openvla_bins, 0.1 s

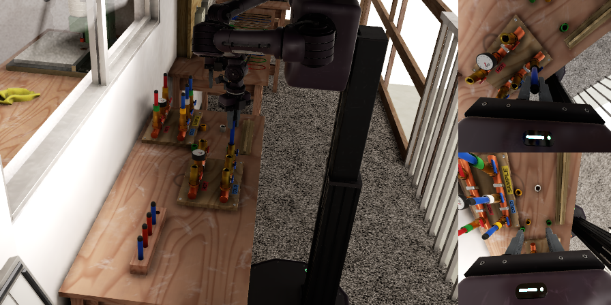R -43 -267 2080, -6 86 51, 99 10 -5, 46. L 14 -103 1904, -6 86 51, 80 -27 54, 15. Base. Camera 1097, 6 -86 -51

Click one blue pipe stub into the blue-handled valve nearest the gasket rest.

128 128 128 128 128 128 107 128 132 130 128 128 128 0 128 128 128
